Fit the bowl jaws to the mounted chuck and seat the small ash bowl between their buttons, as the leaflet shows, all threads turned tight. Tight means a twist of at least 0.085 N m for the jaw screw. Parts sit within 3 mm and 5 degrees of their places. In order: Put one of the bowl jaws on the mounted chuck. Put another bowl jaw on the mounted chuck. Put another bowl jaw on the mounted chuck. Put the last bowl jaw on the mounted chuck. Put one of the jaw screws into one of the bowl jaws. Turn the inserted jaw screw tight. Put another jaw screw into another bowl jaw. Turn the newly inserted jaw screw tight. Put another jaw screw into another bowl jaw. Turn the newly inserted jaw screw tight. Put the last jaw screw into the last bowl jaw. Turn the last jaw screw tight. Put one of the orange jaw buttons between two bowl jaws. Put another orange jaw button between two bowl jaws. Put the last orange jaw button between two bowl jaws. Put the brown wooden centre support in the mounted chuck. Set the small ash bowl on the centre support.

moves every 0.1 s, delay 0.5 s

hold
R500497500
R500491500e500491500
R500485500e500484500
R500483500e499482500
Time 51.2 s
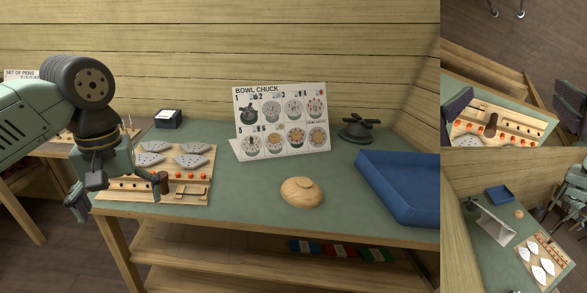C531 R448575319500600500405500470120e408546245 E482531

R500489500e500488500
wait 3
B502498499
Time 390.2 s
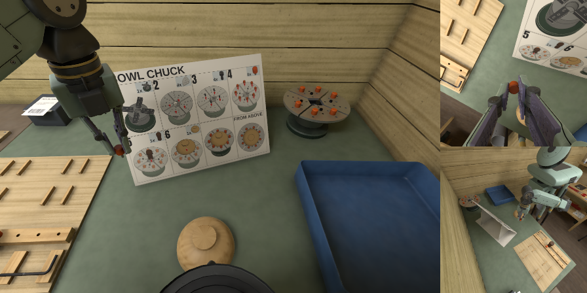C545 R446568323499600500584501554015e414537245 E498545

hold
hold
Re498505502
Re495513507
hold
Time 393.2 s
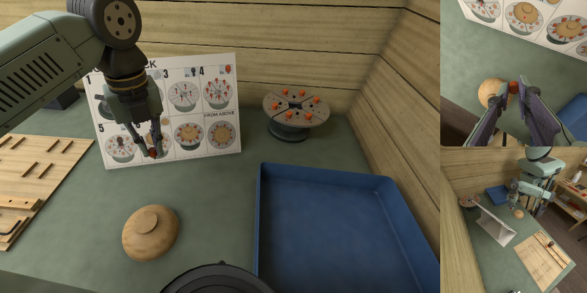C545 R458574327500600500588500547015e411542256 E498545

hold
R508498501
R518495503
R530491509
R539490516
R548489524
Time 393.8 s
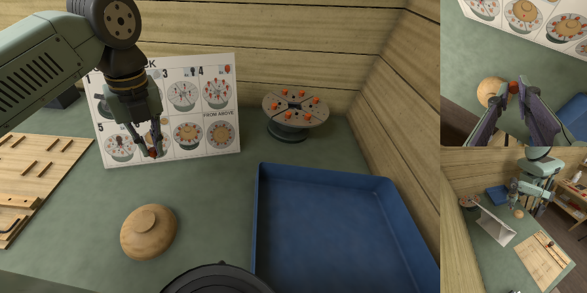C545 R458574327500600500588500547015e412542255 E498545

R551489529
R552490533e527491555
R550492535e528500557
R550494538e534497553
R548495538e536503552
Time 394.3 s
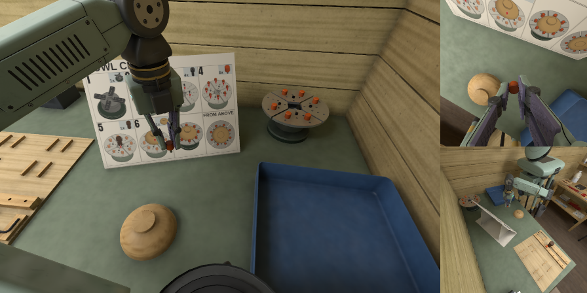C545 R470571331500600500588501547015e416536264 E498545

R546496540e539507550
R545499543e544503544
R543501543e546500536
R543502544
R541505547
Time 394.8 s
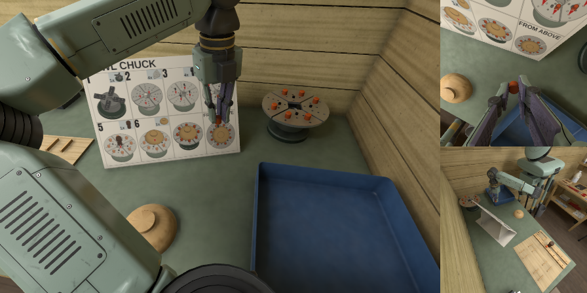C545 R497566349500600499588501547015e432530292 E498545

R539509547
R535513546
R530517544
R522520538
R514520530
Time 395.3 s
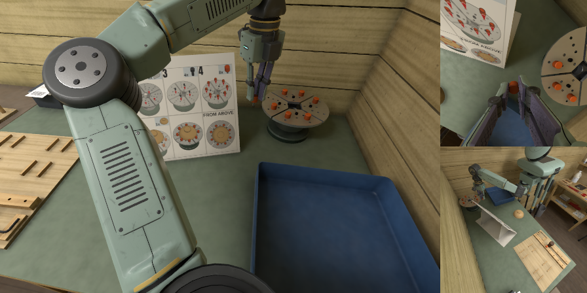C545 R522565372500600499588501547015e457531316 E498545

R508517521
R503513512
R500508507
hold
R499501501
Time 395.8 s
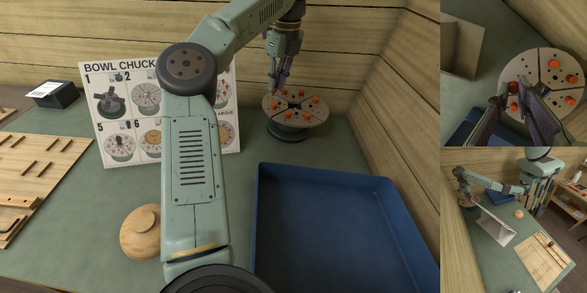C545 R540572395500600499588501547015e485538328 E498545

hold
hold
hold
hold
R499500500
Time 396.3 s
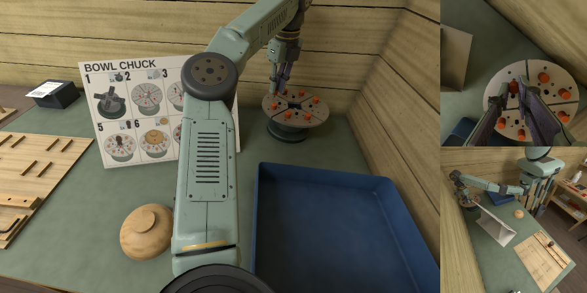C545 R542578401500600500588500547015e492542331 E498545

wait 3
R500502501
R501504502
R501505502
R500505501
R500506500
R500506500
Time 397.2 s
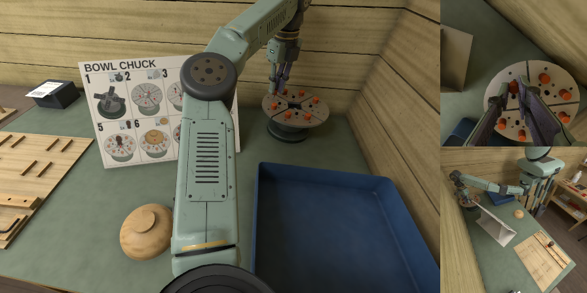C545 R542578401500600500588500547015e491542331 E498545

R500506500
R500505500
R500505500
R500505500
R500504500
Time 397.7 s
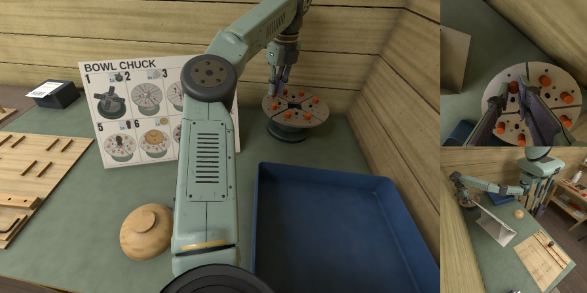C545 R542581402500600500588500547015e491543331 E498545

hold
hold
R500501500500500500500
hold
hold
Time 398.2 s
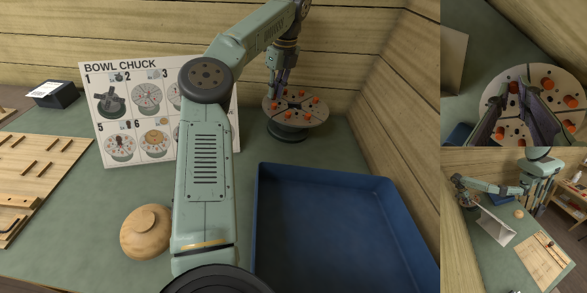C545 R542584402500600500588500547015e490544331 E498545

hold
R500500500
hold
hold
hold
R500500500500500500510
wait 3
R500499500
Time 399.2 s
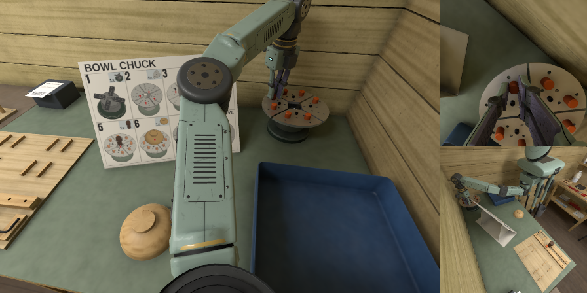C545 R542584402500600500588500548015e489544331 E498545

R500493500
R499486499
R497477496
R493469492
R482463484500501501500
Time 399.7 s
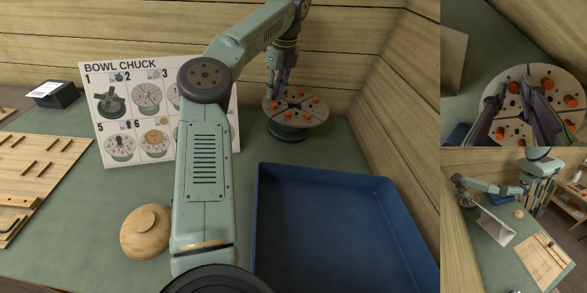C545 R542584402500600500588500548026e489544331 E498545

R470460476500502501505
R459464469499503500500
R453472467499503500500
R449479466499503500500
R447483465499503500500
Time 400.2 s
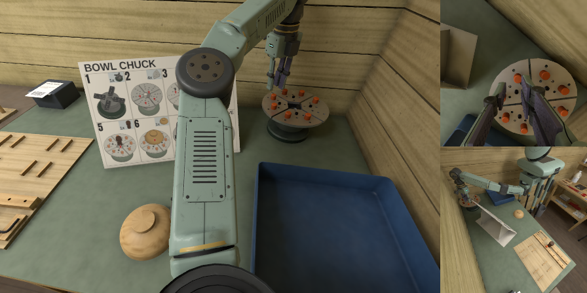C545 R540572399500600500588500547026e490539330 E498545

R445486465499504500500
R443490465499504500500
R443494466499504500500
R443496467498504500500
R441498468498503500500
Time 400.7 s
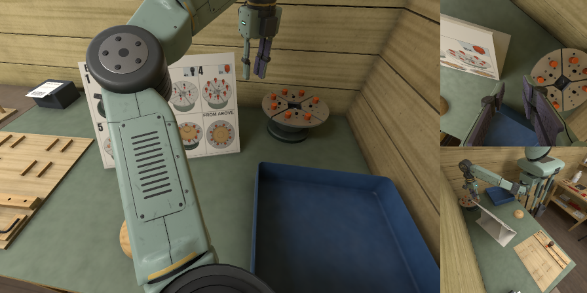C545 R516556382500600501591500542031e466529318 E498545

R442499470499503500500e463512465
R440501470499504500500
R439503470499504500500
R440505472499504500500e474509458
R440506473499504500500e480505457
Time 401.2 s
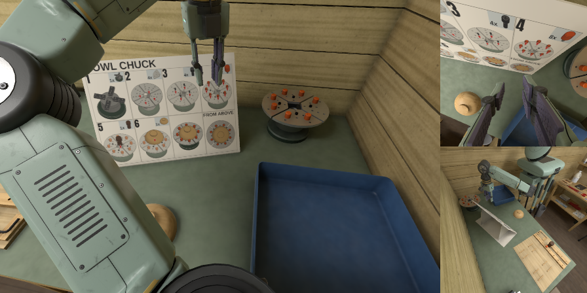C545 R486552364500600501593500536031e439527299 E498545

R440507474499504500500e483506458
R438508474499504501500e486507459
R440509476500504501500e489507464
R440510477500504500500e491508467
R438512478499504500500e494505469
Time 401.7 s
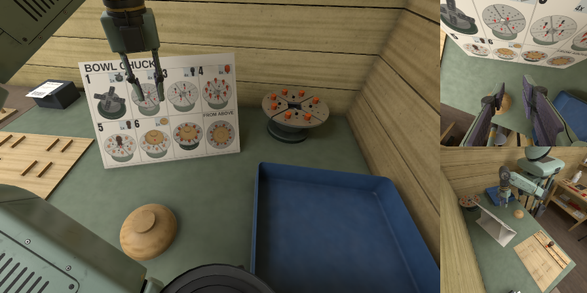C545 R454553348500600501596499529031e422534277 E498545

R438513480499504501500e497501473
R440515481500504501500e497503478
R439516482500504501500e499502481
R439518484500504501500e499503488
R440519486500504501500e497508495
